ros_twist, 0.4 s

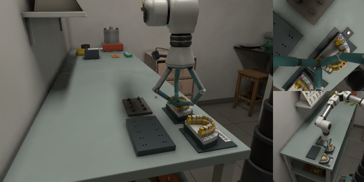R 393 -5 32, -2 1 -100, -97 -25 1, 6, tips 0 -9 167, 9 5 167, -8 5 167. Base. Camera 606 518 311, -15 -92 -36, -99 16 -1

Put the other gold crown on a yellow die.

twist: {linear: {x: 0.000, y: 0.000, z: 0.000}, angular: {x: 0.00, y: 0.00, z: 0.00}}
gripper: {position: 0.010}
thumb: {thumb_x: 0.000, thumb_y: -0.012, thumb_z: 0.002}
index: {index_x: 0.011, index_y: 0.006, index_z: 0.005}
middle: {middle_x: -0.010, middle_y: 0.005, middle_z: 0.003}
cmd_vel: {linear: {x: 0.000, y: 0.000}, angular: {z: 0.000}}
